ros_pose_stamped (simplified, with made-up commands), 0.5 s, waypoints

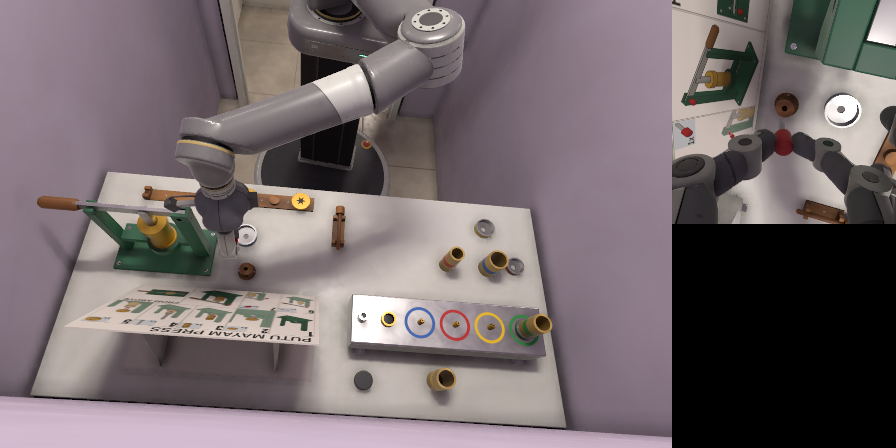R 648 -114 958, 16 4 -99, -95 -25 -17, 11, tips 0 -19 175, 30 94 176, 0 15 177, -30 97 176. Base. Camera 951 95 1771, -43 0 -90, -17 98 8
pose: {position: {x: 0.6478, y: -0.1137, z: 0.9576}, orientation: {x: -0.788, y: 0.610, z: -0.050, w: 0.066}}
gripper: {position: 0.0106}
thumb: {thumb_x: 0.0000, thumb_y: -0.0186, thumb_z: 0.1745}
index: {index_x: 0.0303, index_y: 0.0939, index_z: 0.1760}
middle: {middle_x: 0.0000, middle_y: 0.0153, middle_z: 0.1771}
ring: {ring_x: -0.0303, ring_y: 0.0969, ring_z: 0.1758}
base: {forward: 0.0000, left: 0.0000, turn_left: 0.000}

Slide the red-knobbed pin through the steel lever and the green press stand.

pose: {position: {x: 0.5855, y: -0.1649, z: 0.9976}, orientation: {x: -0.739, y: 0.578, z: -0.212, w: 0.275}}
gripper: {position: 0.0000}
thumb: {thumb_x: 0.0000, thumb_y: 0.0056, thumb_z: 0.1627}
index: {index_x: 0.0303, index_y: 0.0940, index_z: 0.1760}
middle: {middle_x: 0.0000, middle_y: -0.0219, middle_z: 0.1552}
ring: {ring_x: -0.0303, ring_y: 0.0970, ring_z: 0.1757}
base: {forward: -0.0002, left: 0.0000, turn_left: 0.000}
